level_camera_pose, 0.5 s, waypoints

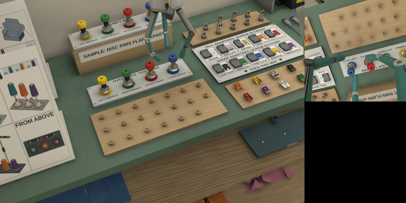R -7 614 818, 0 100 1, -91 0 40, 59, tips 0 -36 200, 31 18 200, -31 18 199. Base. Camera 732, -6 70 71, 100 9 0
R498654454500600501409500540059t500500500i500500500m500500500 B500500500

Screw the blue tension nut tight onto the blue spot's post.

R497651446500600500404500527059
